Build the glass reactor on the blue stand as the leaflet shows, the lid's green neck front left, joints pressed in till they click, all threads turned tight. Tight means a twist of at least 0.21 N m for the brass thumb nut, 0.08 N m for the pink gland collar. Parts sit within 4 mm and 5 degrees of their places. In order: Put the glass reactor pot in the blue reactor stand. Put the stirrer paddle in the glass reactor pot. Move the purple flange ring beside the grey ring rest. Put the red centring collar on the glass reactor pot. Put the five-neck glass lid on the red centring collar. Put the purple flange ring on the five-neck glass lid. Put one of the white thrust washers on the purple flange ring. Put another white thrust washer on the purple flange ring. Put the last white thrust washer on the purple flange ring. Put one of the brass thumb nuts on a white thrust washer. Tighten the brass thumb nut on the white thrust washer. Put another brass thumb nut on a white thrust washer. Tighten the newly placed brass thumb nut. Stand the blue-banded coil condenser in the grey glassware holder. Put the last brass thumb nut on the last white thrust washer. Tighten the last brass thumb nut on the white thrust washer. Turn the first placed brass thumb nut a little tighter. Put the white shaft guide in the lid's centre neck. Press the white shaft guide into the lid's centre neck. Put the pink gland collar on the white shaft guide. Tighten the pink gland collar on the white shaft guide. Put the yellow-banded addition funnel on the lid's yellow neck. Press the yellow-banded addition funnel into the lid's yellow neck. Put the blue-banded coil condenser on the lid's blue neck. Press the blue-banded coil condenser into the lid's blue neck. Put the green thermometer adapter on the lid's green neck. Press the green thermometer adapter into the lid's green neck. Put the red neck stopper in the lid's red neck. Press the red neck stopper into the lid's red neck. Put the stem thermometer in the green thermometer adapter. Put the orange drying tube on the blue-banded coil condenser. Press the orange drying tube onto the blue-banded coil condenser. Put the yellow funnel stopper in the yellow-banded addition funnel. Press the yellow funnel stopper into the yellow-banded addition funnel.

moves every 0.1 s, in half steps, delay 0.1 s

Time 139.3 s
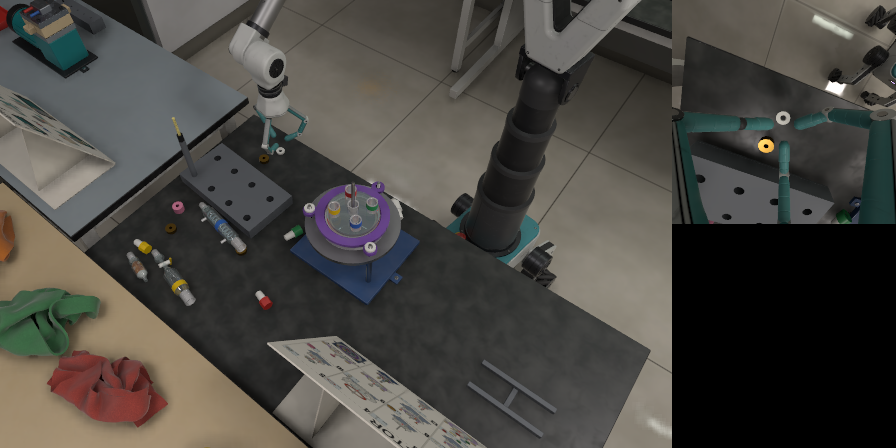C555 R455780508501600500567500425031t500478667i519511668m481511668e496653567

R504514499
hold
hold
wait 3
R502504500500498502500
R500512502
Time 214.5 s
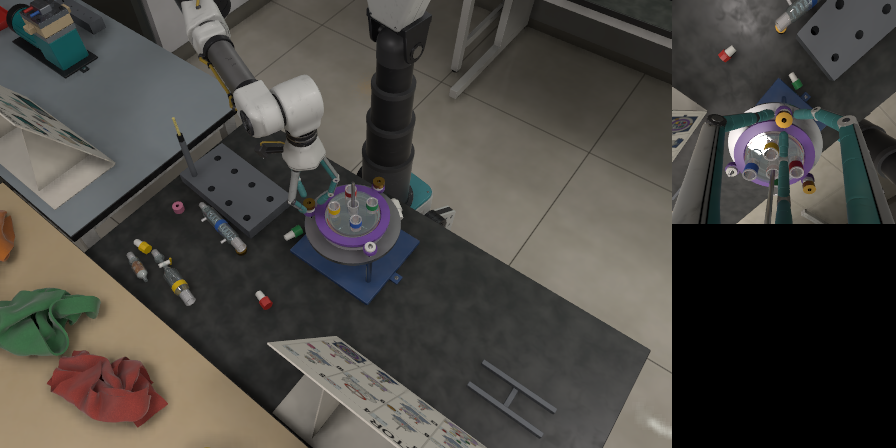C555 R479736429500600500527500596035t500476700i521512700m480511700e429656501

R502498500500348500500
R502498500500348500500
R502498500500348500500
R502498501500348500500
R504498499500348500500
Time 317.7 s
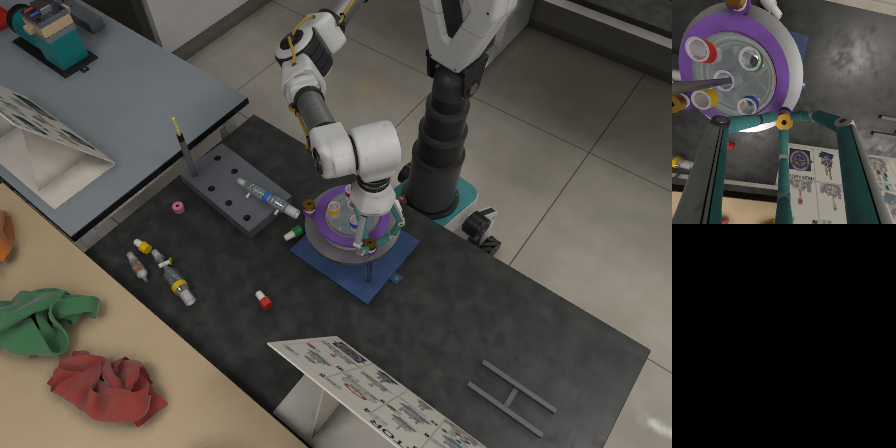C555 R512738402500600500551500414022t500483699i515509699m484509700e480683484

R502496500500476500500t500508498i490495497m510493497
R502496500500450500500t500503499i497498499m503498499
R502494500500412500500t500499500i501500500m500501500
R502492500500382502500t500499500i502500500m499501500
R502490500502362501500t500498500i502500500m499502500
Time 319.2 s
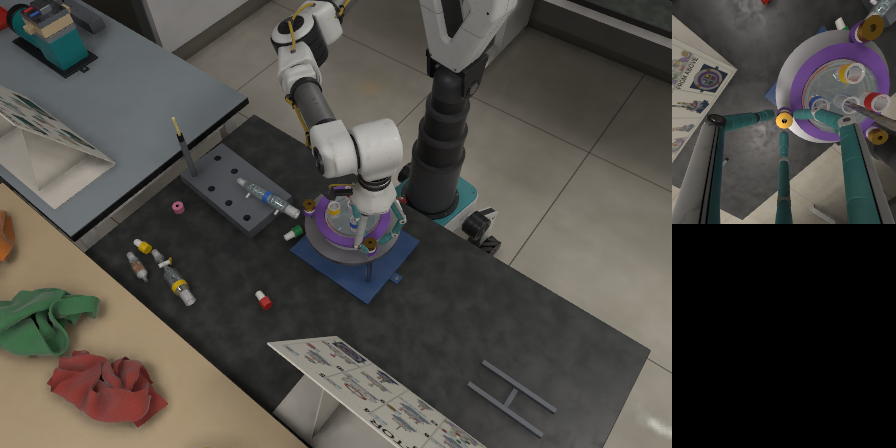C555 R512736402500600500527500596034t500477699i520512699m479512700e478674483

R502498501500346500500
R504498499500346500500
R502498500500346500500
R502498500500348500500
R502498501502348500500
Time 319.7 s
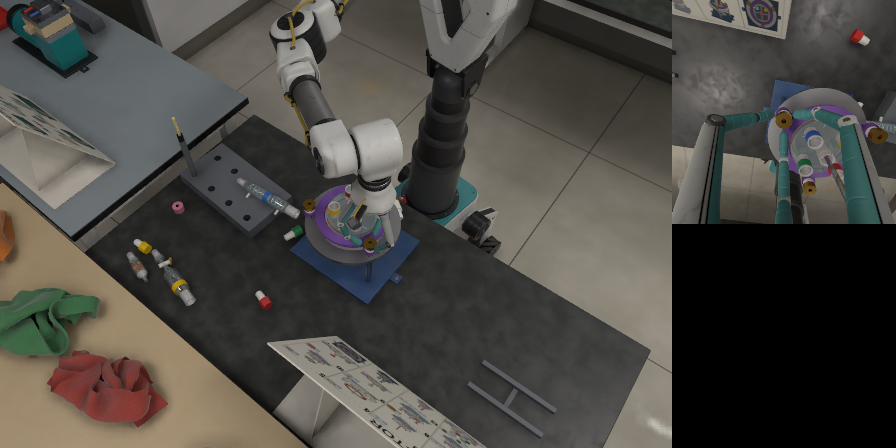C555 R512736402500600500431499572034t500477699i520512699m479512700e478671483

R502498501502348500500
R502498501501346498500
R502498500500346498500e500500500
R502498500500346498500
R502498501500348500500
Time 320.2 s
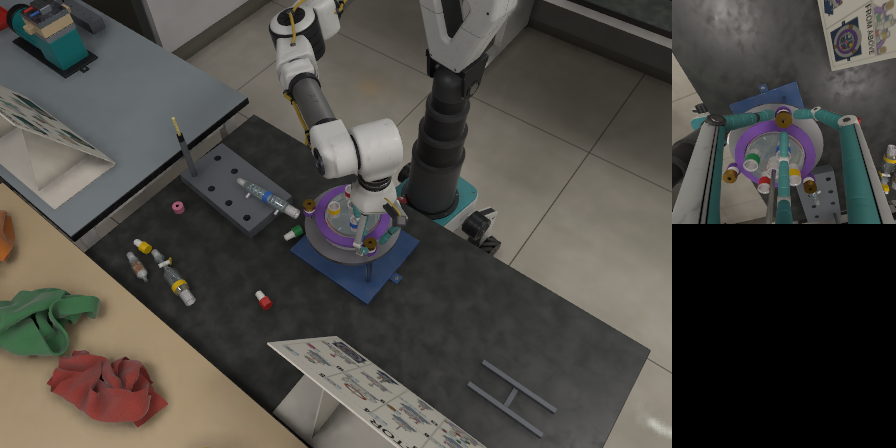C555 R512736402500600501403500477034t500477699i520512699m479512700e478670483

R502498501500348500500
R502500501500348500500
R502502500502350500500
R502506500502370500500
R504508499500396500500
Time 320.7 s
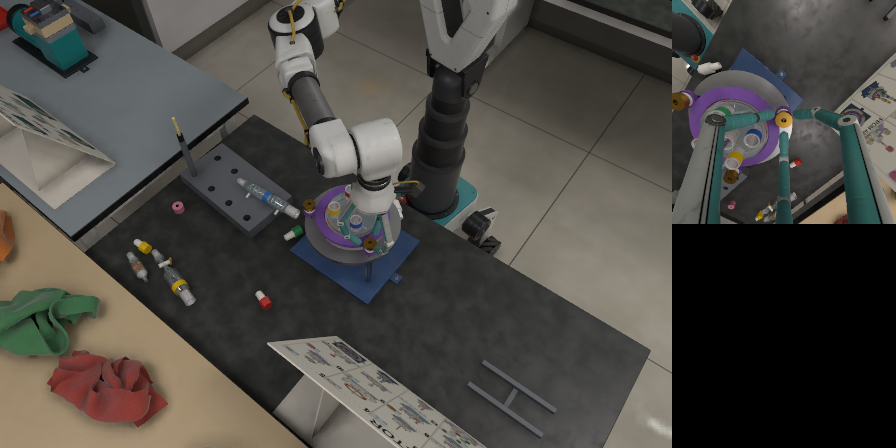C555 R512736402500600500469500405034t500477699i520512699m479512700e477669483

R504506501500432500500
hold
R502500501
hold
hold
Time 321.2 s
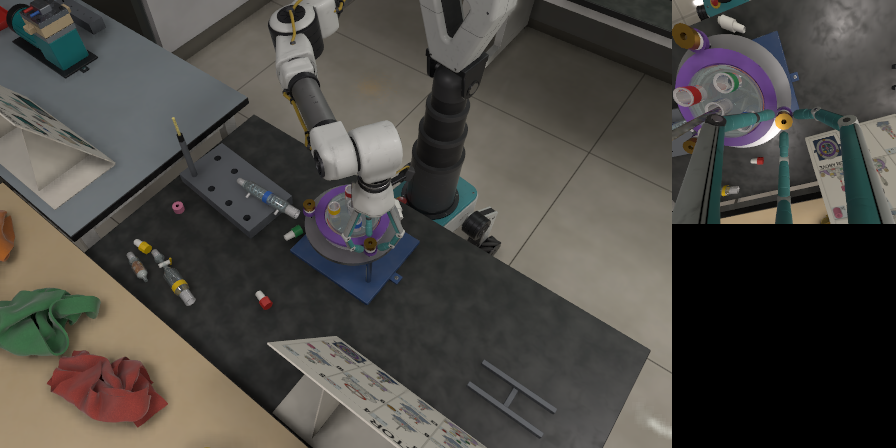C555 R512738402500600500507500400034t500477699i520512699m479512700e477669484

hold
Rt500503500i498499500m504498499
Rt500505500i496498500m506497499
Rt500505500
Rt500505500i496498500m504498500
Rt500500499i496497500m499500500
Rt500505498i493496498m506496498
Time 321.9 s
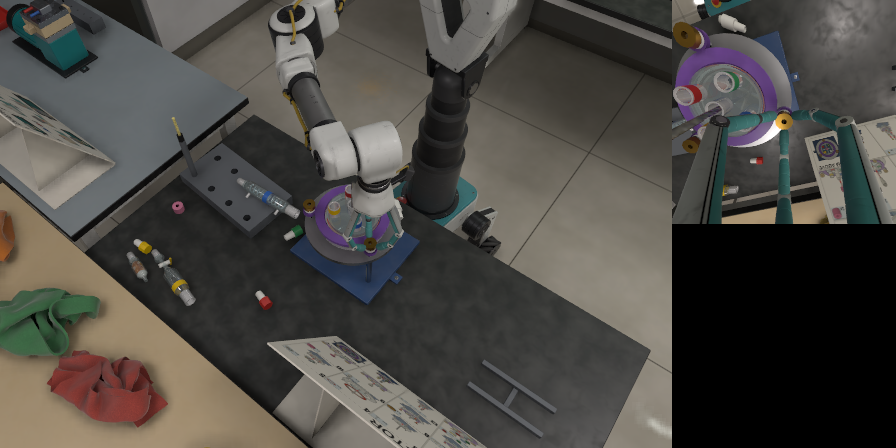C555 R512738402500600500507500400024t500481699i516509700m484509699e477669484

Rt500511496i487492495m514492495
hold
R502498500500504500500
R502498500500524500500i487494495
R502498500500550500500m512492495
R502498501500586500500
R502498501500616500500e503514497
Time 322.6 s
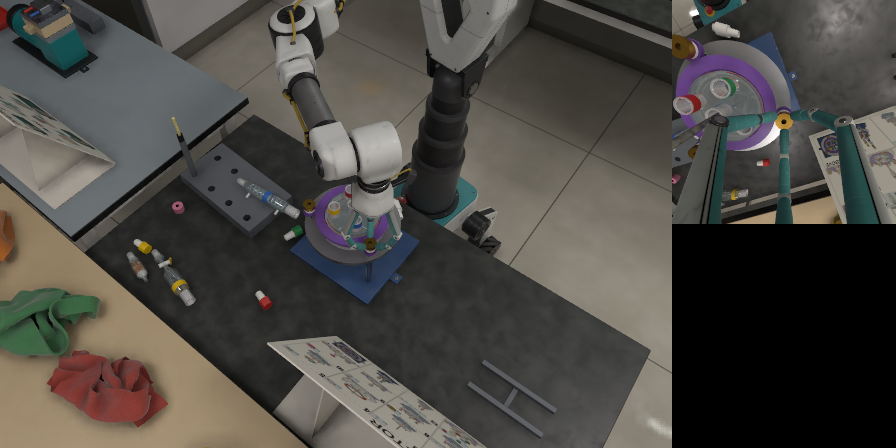C555 R512738402500600501485500401023t500482699i516509699m486509699e477669484

R502498501500638500500
R502500500500648500500
R502498500500652502500
R504498499500652502500t500511497i486493495m513491495
R502498500500654502500
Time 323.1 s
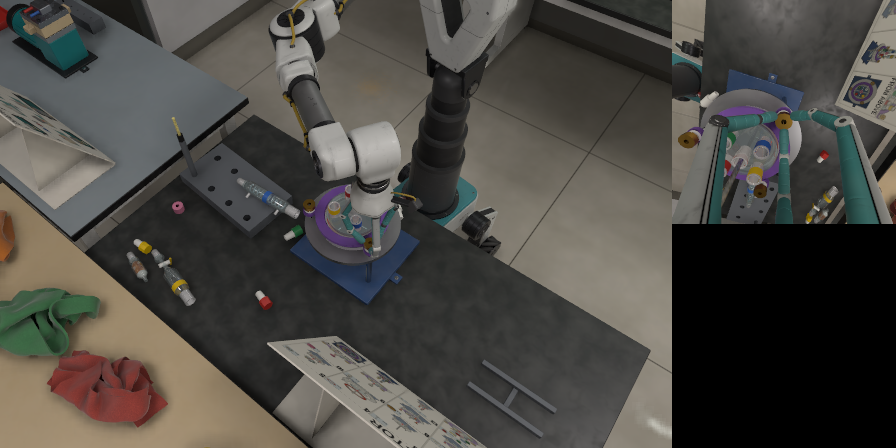C555 R512738402500600501410501456023t500482699i515509699m485509699e478671483

R502498500500654500500t500513496i484492494m515490494
R502498500500654500500m516490494
R502498500500654500500t500514496i483491493m517489493
R502498500500654502500i483490493m518489493e502516501
R502498500500654502500
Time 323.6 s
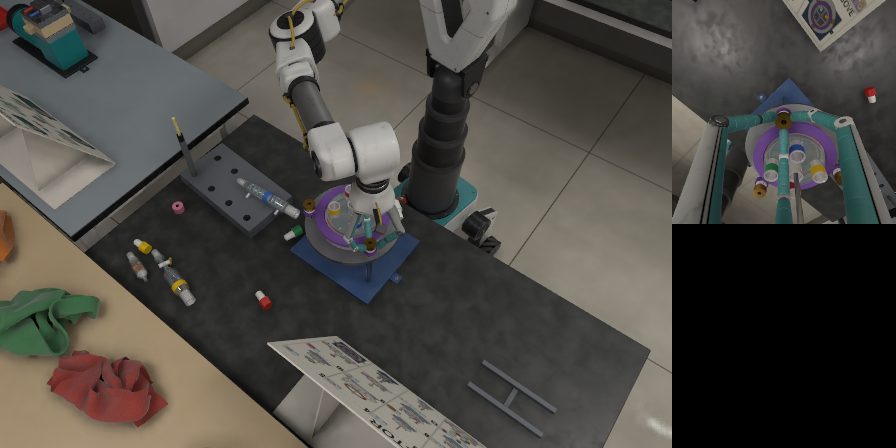C555 R512738402501600501417500556022t500482699i515509699m485508699e478672484

R502498500500652502500m519489493
R502498500500652502500
R502498500500654502500
R502500500500654502500
R502498500500654502500
